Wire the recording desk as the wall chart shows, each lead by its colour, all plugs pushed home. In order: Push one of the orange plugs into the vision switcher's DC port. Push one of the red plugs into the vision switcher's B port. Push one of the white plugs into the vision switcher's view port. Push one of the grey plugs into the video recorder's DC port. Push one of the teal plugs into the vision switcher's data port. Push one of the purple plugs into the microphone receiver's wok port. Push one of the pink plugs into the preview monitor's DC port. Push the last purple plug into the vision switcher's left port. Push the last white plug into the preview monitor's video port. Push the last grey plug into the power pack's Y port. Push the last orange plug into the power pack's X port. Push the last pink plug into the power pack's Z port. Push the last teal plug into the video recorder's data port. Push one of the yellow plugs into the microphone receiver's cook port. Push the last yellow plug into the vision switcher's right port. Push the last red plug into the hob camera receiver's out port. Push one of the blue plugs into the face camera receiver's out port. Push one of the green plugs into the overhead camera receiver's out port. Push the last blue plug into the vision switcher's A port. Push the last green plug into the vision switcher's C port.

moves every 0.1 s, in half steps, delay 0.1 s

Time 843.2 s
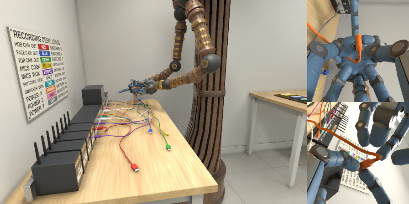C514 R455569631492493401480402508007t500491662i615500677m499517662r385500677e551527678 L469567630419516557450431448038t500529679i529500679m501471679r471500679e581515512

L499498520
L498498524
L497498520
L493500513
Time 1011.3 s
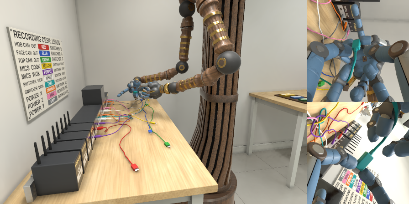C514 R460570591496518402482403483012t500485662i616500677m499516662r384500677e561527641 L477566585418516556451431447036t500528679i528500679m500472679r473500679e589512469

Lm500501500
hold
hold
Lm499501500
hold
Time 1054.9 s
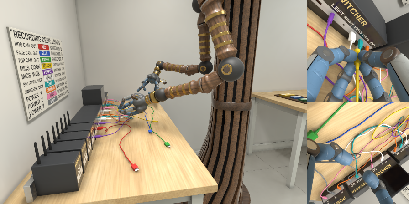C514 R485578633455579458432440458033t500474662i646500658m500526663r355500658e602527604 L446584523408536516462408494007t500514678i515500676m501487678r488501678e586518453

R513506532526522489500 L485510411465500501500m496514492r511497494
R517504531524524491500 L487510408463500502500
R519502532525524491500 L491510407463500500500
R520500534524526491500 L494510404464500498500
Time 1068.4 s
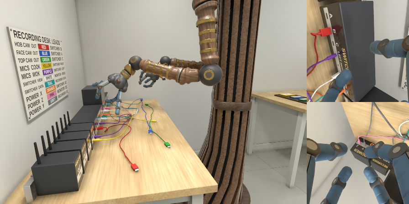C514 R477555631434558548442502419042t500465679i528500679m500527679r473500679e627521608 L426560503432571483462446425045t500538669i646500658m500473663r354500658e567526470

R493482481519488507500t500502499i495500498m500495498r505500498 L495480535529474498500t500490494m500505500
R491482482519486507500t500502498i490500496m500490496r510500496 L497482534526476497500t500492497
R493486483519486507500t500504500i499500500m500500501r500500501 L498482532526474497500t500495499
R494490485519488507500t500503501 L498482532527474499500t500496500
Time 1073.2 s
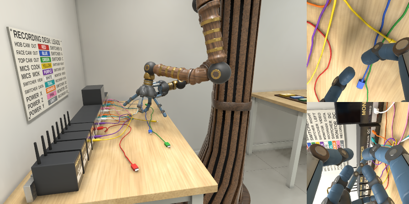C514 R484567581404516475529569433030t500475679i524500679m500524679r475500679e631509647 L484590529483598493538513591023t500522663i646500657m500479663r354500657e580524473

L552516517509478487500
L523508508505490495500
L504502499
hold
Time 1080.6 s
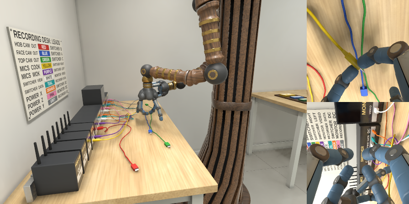C514 R484567581404516475529569433030t500475679i524500679m500524679r475500679e631509646 L490595532500600500577500564006t500512661i616500677m499487661r385500677e576525473

L483492490500536500500
L481492491500536500500
L481492491500536500500
L483492492500536500500
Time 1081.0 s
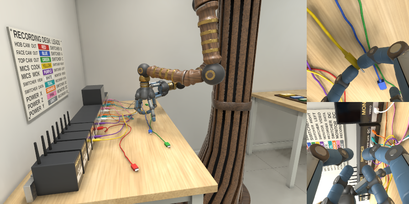C514 R484567581404516475529569433030t500475679i524500679m500524679r475500679e631509646 L485593530500600500592500540006t500512661i616500677m499487661r385500677e573526474

L483492492500536500500
L483490492501538502500
L483490492501536502500
L483492492500536500500
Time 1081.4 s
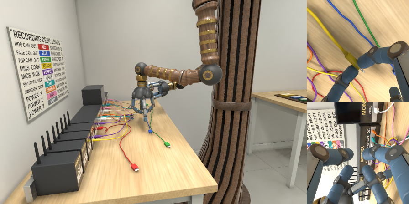C514 R484567581404516475529569433030t500475679i524500679m500524679r475500679e631509646 L481591529500600500599500513006t500512661i616500677m499487661r385500677e570526474

L485494492498536501500
L490494494500536500500
L495496497500536500500
L499498498500538500500
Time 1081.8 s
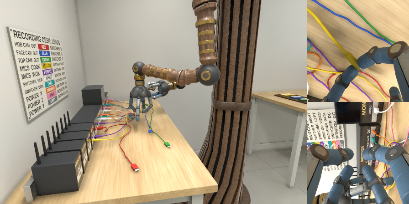C514 R484567581404516475529569433030t500475679i524500679m500524679r475500679e631509646 L478590528500600500599500485006t500512661i615499677m500487661r385500677e568526474

L501500498500538500500
L501498498500536500500
L501496502500536500500e492500492
L498492509502536501500
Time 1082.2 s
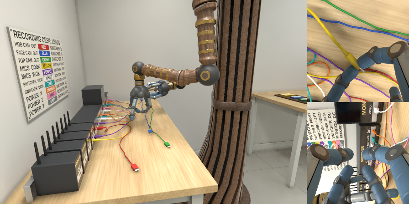C514 R484567581404516475529569433030t500475679i524500679m500524679r475500679e631509646 L478590527500600500591500458006t500512661i615499677m500487661r385500677e567526474

L497486519505536503500
L495480528507536504500
L495478533510534507500
L495478533515532510500
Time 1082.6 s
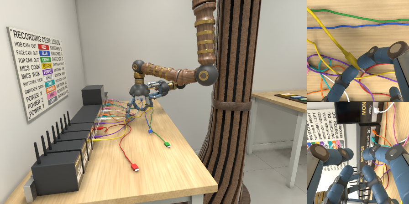C514 R484567581404516475529569433030t500475679i524500679m500524679r475500679e631509646 L476586534497600505573506432006t500512661i615499677m500487661r385500677e565527473

L494480529518530512500
L493482527520528513500
L495486526522528512500
L496488524524526512500
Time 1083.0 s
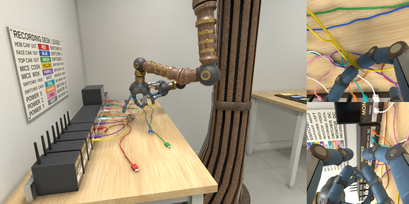C514 R484567581404516475529569433030t500475679i524500679m500524679r475500679e631509646 L475583540492598518557520421006t500512661i615499677m500487662r385500677e567526471

L496488522526524511500
L496488522528522511500
L495490520530522510500
L495492520532522510500
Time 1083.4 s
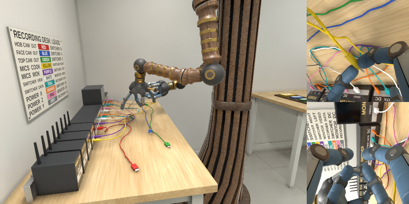C514 R484567581404516475529569433030t500475679i524500679m500524679r475500679e631509646 L473580546489592538540539417006t500512661i615500677m499487662r385500677e570525467

L495494518531520508500
L497494518533518507500
L497494518533518507500
L495494518535518505500
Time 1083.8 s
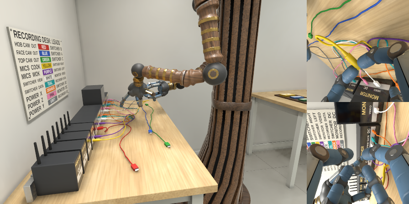C514 R484567581404516475529569433030t500475679i524500679m500524679r475500679e631509646 L472579552492580560524560424006t500512661i615500677m499487662r385500677e572525465

L494496516534516503500
L496498516534516503500
L496500516534516501500
L494498516535516500500
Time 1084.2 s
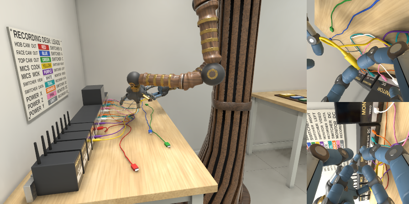C514 R484567581404516475529569433030t500475679i524500679m500524679r475500679e631509646 L471578556499562579513578439006t500512661i615500677m499487662r385500677e570525467

L496498516535514499500
L496500516534514497500
R502502493 L497502518534514497500
R503506482 L495500518534512497500
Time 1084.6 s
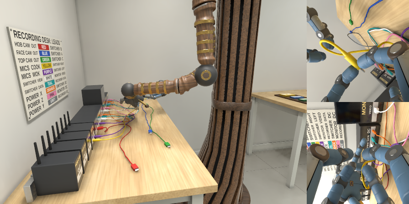C514 R484567581404516475529569433030t500475679i524500679m500524679r475500679e631509646 L470577561509539592509591460006t500512661i615500677m499487661r385500677e564527472

R504510476 L494500516534512495500
R506510476 L496502516533514493500
R506512476 L496502516535512492500
R506512478 L497502518533512491500
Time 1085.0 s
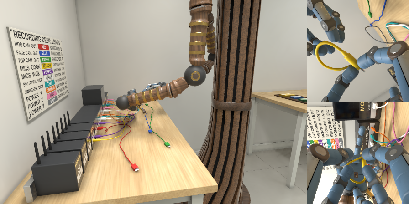C514 R485570576404516475529569433030t500475679i524500679m500524679r475500679e630510644 L469576565520513597510598484006t500512661i615500677m499487661r385500677e552528481

R506510478 L496502514527510492500
R506510476502500499500 L499500511519508495500
R506510476 L502500506512504497500
R506510476
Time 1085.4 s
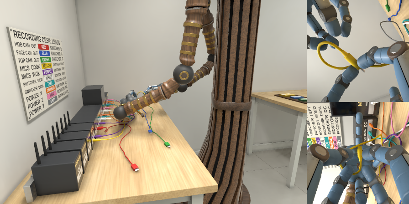C514 R486572571404516475529569434030t500475679i524500679m500524679r475500679e629512641 L468576568526493596515599503006t500512661i615500677m499487661r385500677e539526490

R503506482
hold
R502500499 L500498500498502501500
R502500499
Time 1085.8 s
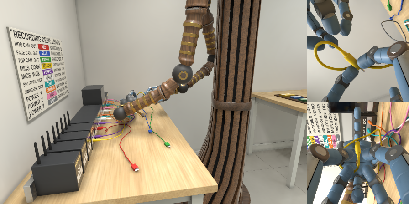C514 R486573568404516475529569434030t500475679i524500679m500524679r475500679e628513639 L469576567526493596515599503006t500512661i615500677m499487661r385500677e538526491

hold
hold
R502498499501500502500
hold
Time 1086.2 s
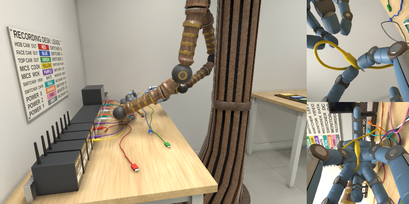C514 R486573568404516475529569434030t500475679i524500679m500524679r475500679e628513639 L468576568527493596515599503006t500512661i615500677m499487661r385500677e538526491

hold
hold
R501500498
hold
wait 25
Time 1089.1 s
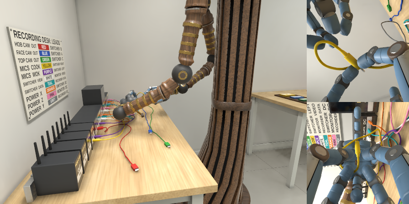C514 R486574568404515475528569434030t500475679i524500679m500524679r475500679e627513639 L468576568527493596515599503006t500512661i615500677m499487661r385500677e538526491

hold
hold
hold
hold
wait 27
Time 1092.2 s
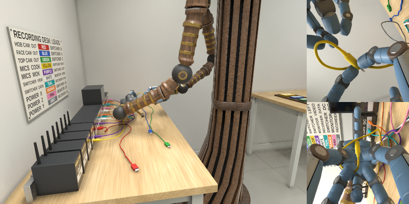C514 R486574568404515475528569434030t500475679i524500679m500524679r475500679e627513639 L468576568527493596515599503006t500512661i615500677m499487661r385500677e538526491

hold
hold
hold
hold
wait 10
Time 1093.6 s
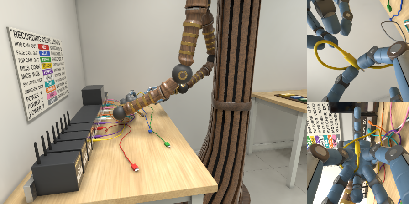C514 R486574568404515475528569434030t500475679i524500679m500524679r475500679e627513639 L468576568527493596515599503006t500512661i615500677m499487661r385500677e538526491

hold
hold
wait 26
R503496503
R510488522
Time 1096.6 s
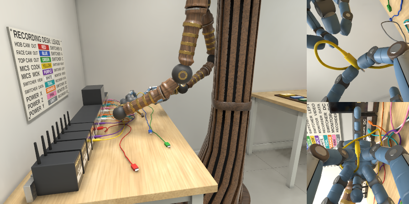C514 R486573568404515475528569434030t500475679i524500679m500524679r475500679e627513639 L468576568527493596515599503006t500512661i615500677m499487661r385500677e538526491

R520478540
R522472548
R522470550
R520470550 L503496497492500502500
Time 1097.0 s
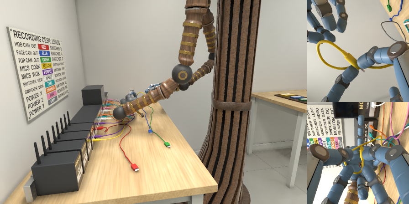C514 R490569577404516475528569434030t500475679i524500679m500524679r475500679e632509645 L468576568527493596515599503006t500512661i615500677m499487661r385500677e538526491

R519474547 L503494495483500507500
R512484528 L505490495474502511500
L505488495468504513500
L506488492468504511500
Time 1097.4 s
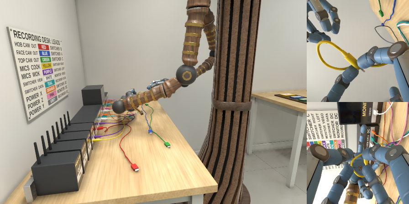C514 R493565585404516475528569434030t500475679i524500679m500524679r475500679e636503653 L469575567528513595508598484006t500512661i615500677m499487661r385500677e545527487

R501498496 L504488493468504511500
R501498498 L503488495468504513500
L505488495468504513500
L505488495466504514500
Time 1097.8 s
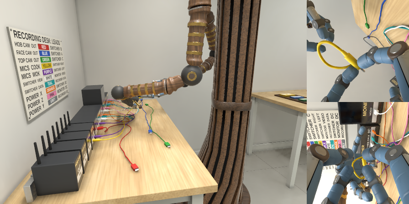C514 R492564585404515475528569434030t500475679i524500679m500524679r475500679e636503653 L469574566528535589500593463006t500512661i615500677m499487661r385500677e549527484

L505488496466504514500
L505488496468504513500
L505488496468504511500
L505488496466504512500
